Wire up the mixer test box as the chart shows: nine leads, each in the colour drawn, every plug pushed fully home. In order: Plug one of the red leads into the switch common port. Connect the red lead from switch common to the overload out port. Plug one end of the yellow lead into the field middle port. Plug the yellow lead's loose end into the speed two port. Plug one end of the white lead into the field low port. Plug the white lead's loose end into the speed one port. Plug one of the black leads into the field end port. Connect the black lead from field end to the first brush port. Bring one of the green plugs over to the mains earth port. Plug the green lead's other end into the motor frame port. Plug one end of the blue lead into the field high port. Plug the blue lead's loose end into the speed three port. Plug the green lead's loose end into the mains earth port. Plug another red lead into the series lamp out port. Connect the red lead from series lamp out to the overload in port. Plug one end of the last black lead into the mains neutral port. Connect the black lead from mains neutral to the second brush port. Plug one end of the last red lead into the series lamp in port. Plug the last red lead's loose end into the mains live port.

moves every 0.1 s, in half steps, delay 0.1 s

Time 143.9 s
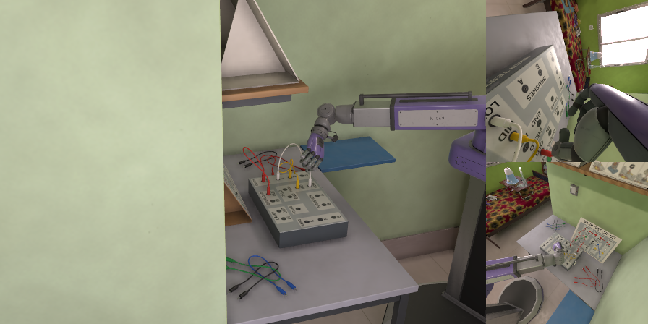C528 R553743686437577488518500402009t518528603i518568605m506536587r491531579l482532570e600698710

R502476458500510496500t500505499i500495499m500499498r500500498l501500499
R499476454501522492500t500502500i500498500m500500501r500500499l500500501
R493476455501534490500t500503499i500497499m500499500l500500501
R485476454501544486500t500498501i500500501m500500501
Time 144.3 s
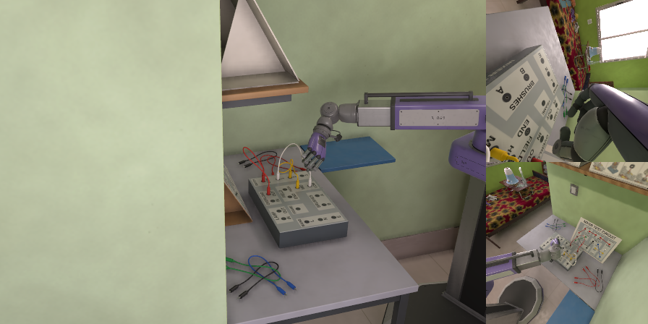C528 R553738678439579496507500400005t518531603i518565604m506536586r491531578l482532570e603693700

R478482458500550484500t500499500i500499500
R472486463498552484500t500499501i500501501
R469488467496552483500
R467490470494554483500m500501500
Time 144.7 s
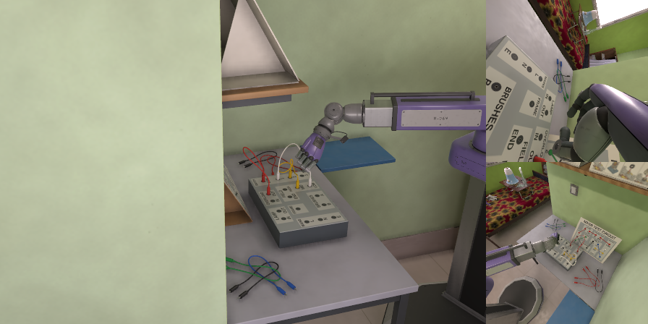C528 R547735669453587516468501405005t518530604i518565605m506536587r491531578l482532570e601688686

R467492472493552485500
R466492476491554485500
R468494479491554487500
R472498483489550487500
